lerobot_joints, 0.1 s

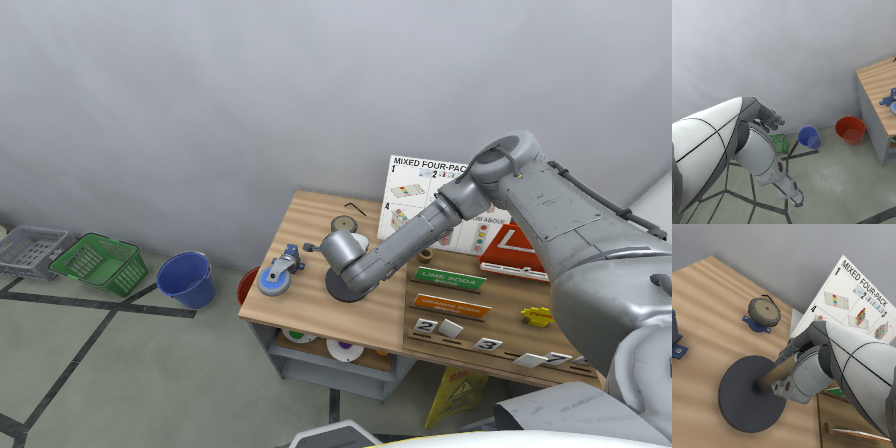R joints 71 39 -113 112 33 -84 146, 566 -149 930, 0 0 -100, 80 -59 0, 20, tips 15 32 134, 26 68 136, 7 68 136, -11 61 131. L joints -4 83 50 126 92 -100 30, 419 530 1414, 0 0 -100, -100 0 0, 104, tips 9 10 133, 25 -112 135, 7 -113 135, -11 -113 131. Torso joints 911. Base. Head -12 48. Camera 132 -13 1608, 65 -14 -75, -21 -98 0
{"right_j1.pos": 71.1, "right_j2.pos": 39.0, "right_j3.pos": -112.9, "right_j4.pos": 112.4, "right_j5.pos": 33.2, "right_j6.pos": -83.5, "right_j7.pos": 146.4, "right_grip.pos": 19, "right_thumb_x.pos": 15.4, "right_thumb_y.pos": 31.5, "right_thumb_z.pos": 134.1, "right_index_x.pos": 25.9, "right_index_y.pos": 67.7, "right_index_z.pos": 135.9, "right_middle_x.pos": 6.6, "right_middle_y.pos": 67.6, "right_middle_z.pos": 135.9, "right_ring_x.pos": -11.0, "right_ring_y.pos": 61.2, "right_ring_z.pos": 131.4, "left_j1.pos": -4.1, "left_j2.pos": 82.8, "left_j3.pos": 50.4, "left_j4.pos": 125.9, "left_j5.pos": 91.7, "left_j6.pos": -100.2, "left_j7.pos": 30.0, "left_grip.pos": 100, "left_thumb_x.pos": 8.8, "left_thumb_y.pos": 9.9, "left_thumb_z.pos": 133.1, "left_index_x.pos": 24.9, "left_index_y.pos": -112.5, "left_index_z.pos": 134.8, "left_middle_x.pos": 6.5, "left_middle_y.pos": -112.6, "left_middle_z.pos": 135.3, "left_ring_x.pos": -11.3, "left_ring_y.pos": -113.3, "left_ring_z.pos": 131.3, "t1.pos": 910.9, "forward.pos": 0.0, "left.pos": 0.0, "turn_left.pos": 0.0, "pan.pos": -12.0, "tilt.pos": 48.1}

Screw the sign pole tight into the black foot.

{"right_j1.pos": 71.0, "right_j2.pos": 38.9, "right_j3.pos": -112.9, "right_j4.pos": 112.2, "right_j5.pos": 33.3, "right_j6.pos": -83.4, "right_j7.pos": 146.4, "right_grip.pos": 20, "right_thumb_x.pos": 15.5, "right_thumb_y.pos": 31.2, "right_thumb_z.pos": 133.5, "right_index_x.pos": 25.8, "right_index_y.pos": 67.9, "right_index_z.pos": 135.4, "right_middle_x.pos": 6.6, "right_middle_y.pos": 68.0, "right_middle_z.pos": 135.2, "right_ring_x.pos": -11.0, "right_ring_y.pos": 62.2, "right_ring_z.pos": 131.4, "left_j1.pos": -4.1, "left_j2.pos": 82.9, "left_j3.pos": 50.4, "left_j4.pos": 125.9, "left_j5.pos": 91.7, "left_j6.pos": -100.2, "left_j7.pos": 30.0, "left_grip.pos": 100, "left_thumb_x.pos": 8.8, "left_thumb_y.pos": 9.9, "left_thumb_z.pos": 133.1, "left_index_x.pos": 24.9, "left_index_y.pos": -112.5, "left_index_z.pos": 134.8, "left_middle_x.pos": 6.5, "left_middle_y.pos": -112.6, "left_middle_z.pos": 135.3, "left_ring_x.pos": -11.3, "left_ring_y.pos": -113.3, "left_ring_z.pos": 131.3, "t1.pos": 910.7, "forward.pos": -0.1, "left.pos": 0.1, "turn_left.pos": 0.0, "pan.pos": -12.0, "tilt.pos": 48.1}
